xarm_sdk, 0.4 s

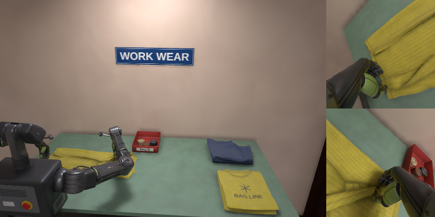R 602 -248 49, -27 2 -96, 96 1 -27, 36, tips 15 21 124, 21 72 125, 4 73 125, -13 73 121, -27 75 109. L 523 243 40, -39 2 -92, -92 -2 39, 36, tips 15 -21 124, 21 -73 125, 4 -72 125, -13 -72 122, -27 -75 109. Base. Camera -811 -691 994, 92 7 -37, 8 -100 0
right.set_servo_cartesian([601.9, -247.9, 48.8, -164.4, -1.1, 90.4])
right.set_gripper_position(321)
right.move_thumb(15.1, 20.9, 124.4)
right.move_index(20.6, 71.9, 125.4)
right.move_middle(3.9, 72.5, 125.3)
right.move_ring(-12.5, 72.7, 121.5)
right.move_little(-27.3, 74.9, 109.0)
left.set_servo_cartesian([523.1, 242.8, 40.0, 156.9, 1.6, -89.5])
left.set_gripper_position(322)
left.move_thumb(15.1, -21.1, 124.3)
left.move_index(21.0, -72.6, 125.5)
left.move_middle(3.7, -72.3, 125.1)
left.move_ring(-12.6, -72.4, 121.6)
left.move_little(-27.3, -74.7, 109.0)
base.move(0.0, 0.0, 0.0)

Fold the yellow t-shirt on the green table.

right.set_servo_cartesian([606.7, -247.6, 48.2, -166.6, -1.1, 90.4])
right.set_gripper_position(320)
right.move_thumb(15.3, 20.5, 124.2)
right.move_index(20.5, 71.8, 125.4)
right.move_middle(3.9, 72.3, 125.7)
right.move_ring(-12.9, 72.6, 121.4)
left.set_servo_cartesian([528.9, 243.6, 38.7, 160.4, 1.3, -89.4])
left.set_gripper_position(323)
left.move_thumb(15.2, -21.2, 124.3)
left.move_index(21.2, -72.9, 125.4)
left.move_middle(3.6, -72.7, 125.5)
left.move_ring(-12.9, -72.1, 122.2)
left.move_little(-27.2, -74.4, 108.8)
